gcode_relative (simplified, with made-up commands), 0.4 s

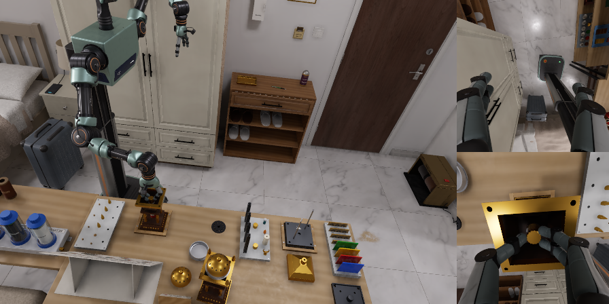R 459 -487 205, 0 0 -100, -99 -16 0, 18, tips 0 -18 145, 12 17 146, -12 17 146. L 314 326 581, 0 0 -100, 0 -100 0, 126, tips 0 75 145, 12 -74 147, -12 -74 147. Base. Camera 938 -1327 1377, -12 73 -67, 97 24 9

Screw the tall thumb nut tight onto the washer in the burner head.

T1 G91 G1 X-0.5 Y1.0 Z5.4 A0.0 B-0.1 C26.5 S22.1
T1 M100 (thumb) 0.0 -2.1 0.2
T1 M100 (index) 0.0 1.8 0.3
T1 M100 (middle) 0.0 2.2 0.3
T2 G91 G1 X-0.4 Y-0.1 Z0.1
